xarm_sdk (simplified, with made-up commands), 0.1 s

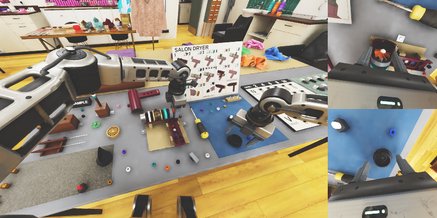R 354 -305 36, 0 0 -100, -71 -70 0, 75. L 483 -43 56, 1 0 -100, -97 -24 -1, 56. Base. Head 1 47. Camera 120 2 455, 68 2 -73, 2 -100 0
right.set_servo_cartesian([354.4, -304.9, 35.8, 179.9, 0.2, -45.4])
right.set_gripper_position(581)
left.set_servo_cartesian([483.2, -42.7, 55.6, -179.7, 0.0, -76.0])
left.set_gripper_position(432)
base.move(0.0, 0.0, 0.0)
head.move(1.4, 47.0)

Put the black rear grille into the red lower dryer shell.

right.set_servo_cartesian([354.3, -304.9, 20.8, 180.0, 0.1, -45.4])
left.set_servo_cartesian([482.2, -42.8, 60.6, -179.7, 0.0, -76.0])
base.move(-0.1, 0.1, 0.0)
